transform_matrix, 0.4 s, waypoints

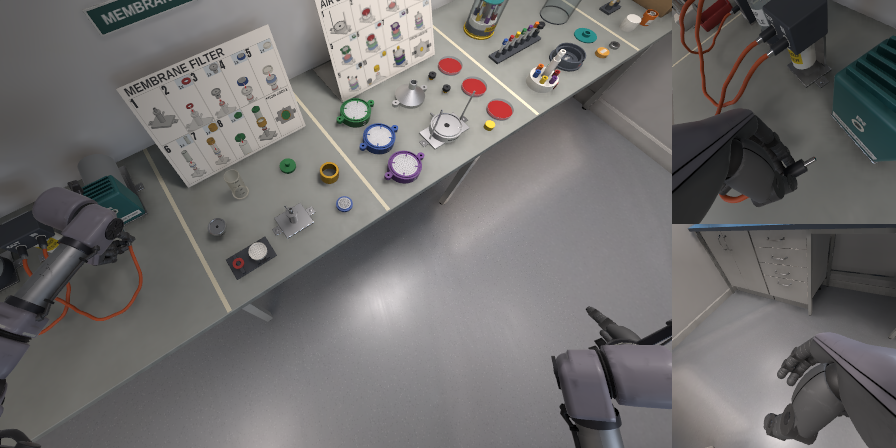R 395 -468 206, 70 3 -71, -39 -82 -41, 45, tips 15 17 124, 23 77 126, 5 77 125, -11 40 66, -27 38 59. L 347 600 83, 35 -22 -91, 67 -63 41, 8, tips 14 -34 124, 21 -58 126, 5 -56 125, -12 -42 56, -28 -40 51. Base. Camera 217 14 827, 38 9 -92, 24 -97 0
right matrix: 0.600 -0.386 0.701 0.395 -0.565 -0.825 0.029 -0.468 0.567 -0.413 -0.712 0.206; gripper: 0.045; thumb: 0.015 0.017 0.124; index: 0.023 0.077 0.126; middle: 0.005 0.077 0.125; ring: -0.011 0.040 0.066; little: -0.027 0.038 0.059
left matrix: 0.659 0.666 0.349 0.347 0.748 -0.625 -0.221 0.600 0.071 0.406 -0.911 0.083; gripper: 0.008; thumb: 0.014 -0.034 0.124; index: 0.021 -0.058 0.126; middle: 0.005 -0.056 0.125; ring: -0.012 -0.042 0.056; little: -0.028 -0.040 0.051
base: 0.000 0.000 0.000

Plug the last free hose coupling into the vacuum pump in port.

right matrix: 0.600 -0.386 0.701 0.395 -0.565 -0.825 0.029 -0.468 0.567 -0.413 -0.712 0.207; thumb: 0.015 0.016 0.124; index: 0.024 0.078 0.125; middle: 0.005 0.078 0.125; ring: -0.012 0.040 0.066
left matrix: 0.647 0.677 0.352 0.348 0.760 -0.612 -0.219 0.602 0.068 0.409 -0.910 0.082; gripper: 0.000; thumb: 0.018 -0.066 0.110; index: 0.019 -0.039 0.119; middle: 0.005 -0.042 0.118; little: -0.027 -0.040 0.051
